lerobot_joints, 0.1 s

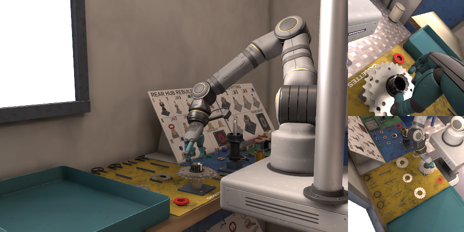R joints 73 41 76 130 -5 47 -88, 321 78 884, -11 -2 -99, -10 99 -1, 29, tips 13 11 90, 13 68 91, 5 37 62. Torso joints 531. Camera -255 859 1147, 64 -76 -13, -77 -64 -1
{"j1.pos": 72.8, "j2.pos": 41.3, "j3.pos": 75.5, "j4.pos": 130.2, "j5.pos": -4.9, "j6.pos": 47.3, "j7.pos": -88.2, "grip.pos": 35, "thumb_x.pos": 12.7, "thumb_y.pos": 11.1, "thumb_z.pos": 90.5, "index_x.pos": 12.9, "index_y.pos": 67.7, "index_z.pos": 91.3, "middle_x.pos": 5.4, "middle_y.pos": 36.7, "middle_z.pos": 61.8, "t1.pos": 531.3}

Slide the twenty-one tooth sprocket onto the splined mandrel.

{"j1.pos": 70.4, "j2.pos": 44.2, "j3.pos": 72.9, "j4.pos": 119.7, "j5.pos": -7.9, "j6.pos": 58.8, "j7.pos": -92.4, "grip.pos": 31, "thumb_x.pos": 12.6, "thumb_y.pos": 13.5, "thumb_z.pos": 90.8, "index_x.pos": 12.9, "index_y.pos": 65.2, "index_z.pos": 91.3, "middle_x.pos": 5.4, "middle_y.pos": 36.7, "middle_z.pos": 62.0, "t1.pos": 531.2}
